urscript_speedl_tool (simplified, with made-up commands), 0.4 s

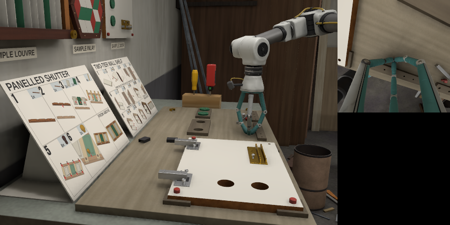R 291 330 1101, 0 100 0, 32 0 95, 4, tips 0 -8 199, 8 5 199, -7 5 199. Base. Camera 360, 0 23 97, 100 -1 0

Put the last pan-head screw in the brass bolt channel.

speedl(in_tool([0.000, 0.001, -0.032, 0.18, 0.00, 0.00]), a=5)
rq_move(253)
set_thumb([0.000, 0.000, 0.000])
set_index([0.000, 0.000, 0.000])
set_middle([0.000, 0.000, 0.000])
set_base([0.000, 0.000, 0.000])
